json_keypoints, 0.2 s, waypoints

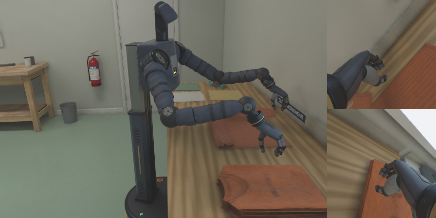R 633 -404 932, -1 0 -100, 100 -1 -1, 34, tips 15 22 124, 21 71 125, 4 71 125, -12 72 122, -28 74 109. L 704 117 936, -1 0 -100, -100 1 1, 24, tips 15 -27 124, 21 -66 125, 4 -66 125, -12 -67 122, -28 -69 109. Base. Camera 534 -1466 1490, -30 89 -34, 95 30 -4
{"right": {"points": [633.1, -403.8, 1051.5, 605.5, -403.5, 931.6, 659.5, -404.0, 931.4], "thumb": [14.7, 22.3, 124.4], "index": [21.2, 71.0, 125.1], "middle": [4.2, 71.4, 125.4], "ring": [-12.4, 71.9, 121.8], "little": [-27.6, 73.9, 109.1]}, "left": {"points": [705.2, 117.0, 1056.1, 682.4, 117.2, 936.2, 726.4, 116.7, 935.9], "thumb": [14.8, -27.1, 124.1], "index": [20.9, -66.1, 125.3], "middle": [4.0, -66.2, 125.1], "ring": [-12.4, -67.1, 121.7], "little": [-27.7, -69.0, 109.2]}, "base": [0.0, 0.0, 0.000]}

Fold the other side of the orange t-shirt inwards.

{"right": {"points": [631.9, -405.0, 1052.3, 604.0, -404.7, 932.5, 658.1, -405.1, 932.1], "thumb": [14.8, 22.1, 124.4], "index": [20.8, 70.9, 125.0], "middle": [4.2, 71.5, 125.4], "ring": [-12.4, 71.5, 121.7], "little": [-27.6, 74.1, 109.1]}, "left": {"points": [704.3, 117.0, 1056.8, 681.6, 117.1, 936.9, 725.8, 116.6, 936.7], "thumb": [14.7, -27.2, 124.1], "index": [21.0, -66.1, 125.3], "ring": [-12.4, -67.3, 121.7], "little": [-27.6, -68.8, 109.2]}, "base": [49.7, 6.4, 0.266]}
